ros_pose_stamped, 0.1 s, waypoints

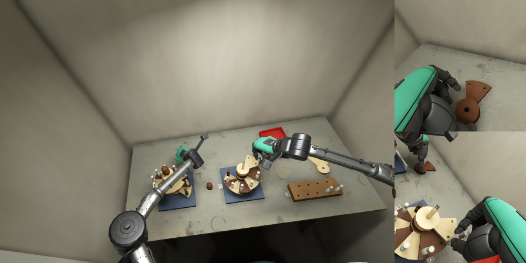R 512 -63 1052, -3 3 -100, 90 43 -2, 0, tips 15 36 124, 16 57 125, 7 45 63, -10 43 56, -22 42 51. L 665 214 907, 24 -21 -95, -65 -76 1, 42, tips 15 -8 124, 15 -85 125, 6 -44 74, -10 -41 66, -21 -40 59. Base. Camera 158 139 1741, 62 2 -79, -11 -99 -12
right_pose: {position: {x: 0.5122, y: -0.0632, z: 1.0521}, orientation: {x: -0.535, y: -0.844, z: -0.002, w: 0.021}}
right_gripper: {position: 0.0000}
right_thumb: {thumb_x: 0.0148, thumb_y: 0.0364, thumb_z: 0.1240}
right_index: {index_x: 0.0160, index_y: 0.0567, index_z: 0.1251}
right_middle: {middle_x: 0.0066, middle_y: 0.0452, middle_z: 0.0628}
right_ring: {ring_x: -0.0100, ring_y: 0.0433, ring_z: 0.0557}
right_little: {little_x: -0.0216, little_y: 0.0415, little_z: 0.0512}
left_pose: {position: {x: 0.6648, y: 0.2142, z: 0.9074}, orientation: {x: 0.926, y: -0.342, z: 0.149, w: 0.058}}
left_gripper: {position: 0.0415}
left_thumb: {thumb_x: 0.0150, thumb_y: -0.0081, thumb_z: 0.1244}
left_index: {index_x: 0.0147, index_y: -0.0854, index_z: 0.1252}
left_middle: {middle_x: 0.0063, middle_y: -0.0438, middle_z: 0.0742}
left_ring: {ring_x: -0.0097, ring_y: -0.0406, ring_z: 0.0663}
left_little: {little_x: -0.0210, little_y: -0.0396, little_z: 0.0592}
base: {forward: 0.0000, left: 0.0000, turn_left: 0.000}

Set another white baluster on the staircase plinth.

right_pose: {position: {x: 0.5121, y: -0.0638, z: 1.0499}, orientation: {x: -0.535, y: -0.845, z: -0.004, w: 0.020}}
right_thumb: {thumb_x: 0.0164, thumb_y: 0.0499, thumb_z: 0.1193}
right_index: {index_x: 0.0180, index_y: 0.0441, index_z: 0.1202}
right_middle: {middle_x: 0.0066, middle_y: 0.0452, middle_z: 0.0626}
right_ring: {ring_x: -0.0103, ring_y: 0.0428, ring_z: 0.0557}
right_little: {little_x: -0.0211, little_y: 0.0415, little_z: 0.0512}
left_pose: {position: {x: 0.6656, y: 0.2152, z: 0.9067}, orientation: {x: 0.927, y: -0.341, z: 0.148, w: 0.055}}
left_gripper: {position: 0.0420}
left_thumb: {thumb_x: 0.0150, thumb_y: -0.0082, thumb_z: 0.1244}
left_index: {index_x: 0.0147, index_y: -0.0855, index_z: 0.1252}
left_middle: {middle_x: 0.0063, middle_y: -0.0438, middle_z: 0.0743}
left_ring: {ring_x: -0.0097, ring_y: -0.0407, ring_z: 0.0650}
left_little: {little_x: -0.0208, little_y: -0.0396, little_z: 0.0591}
base: {forward: 0.0005, left: -0.0006, turn_left: 0.001}
